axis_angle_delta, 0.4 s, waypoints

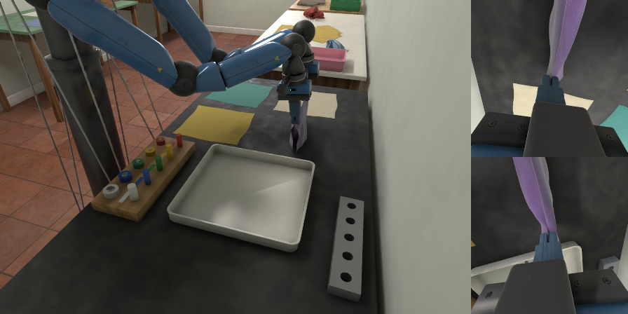R 621 84 123, 16 -1 -99, 99 -3 16, 2. L 625 267 122, 16 0 -99, -99 2 -16, 2. Base. Camera 710 -812 594, -25 78 -58, 95 31 0

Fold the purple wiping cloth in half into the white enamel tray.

right position: 0.7 0.0 4.2; rotation: -0.04 -0.98 0.17 7.5; gripper: 0.0
left position: 0.3 0.0 4.2; rotation: -0.05 -0.98 0.17 7.4; gripper: 0.0
base: 0.0 0.0 0.0
